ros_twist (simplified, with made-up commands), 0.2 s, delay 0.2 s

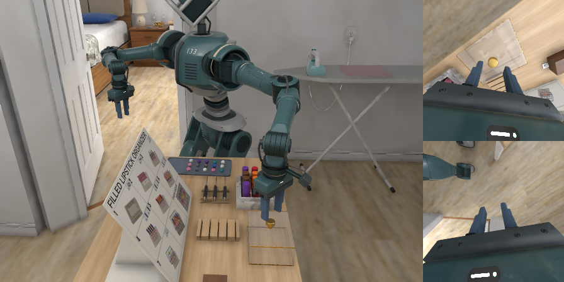R 364 -142 149, 0 0 -100, 91 40 1, 33. L 304 730 125, 0 0 -100, 99 11 0, 46. Base. Camera 895 1282 736, -52 -73 -44, -81 58 -1

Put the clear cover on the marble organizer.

right_twist: {linear: {x: 0.000, y: 0.000, z: 0.000}, angular: {x: 0.00, y: 0.00, z: 0.00}}
right_gripper: {position: 0.033}
left_twist: {linear: {x: -0.001, y: 0.000, z: -0.085}, angular: {x: 0.00, y: 0.00, z: -0.04}}
left_gripper: {position: 0.034}
cmd_vel: {linear: {x: 0.000, y: 0.000}, angular: {z: 0.00}}
